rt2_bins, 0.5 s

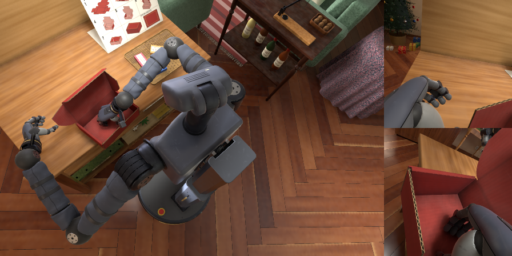R 400 147 798, -5 -8 -100, 55 83 -10, 38, tips 15 19 125, 21 71 124, 4 73 124, -12 75 122, -28 77 109. L 504 362 922, 25 -70 -67, -94 -33 0, 51, tips 14 -14 125, 21 -80 126, 4 -79 125, -12 -80 122, -28 -81 109. Base. Camera -91 286 1917, 18 -36 -91, -66 -73 16

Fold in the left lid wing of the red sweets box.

0 128 128 128 128 128 128 137 128 128 128 128 131 129 128 129 129 128 128 128 128 128 128 96 98 131 128 128 128 121 129 128 128 128 128 128 128 128 128 128 128 128 128 128 128 128 128 128
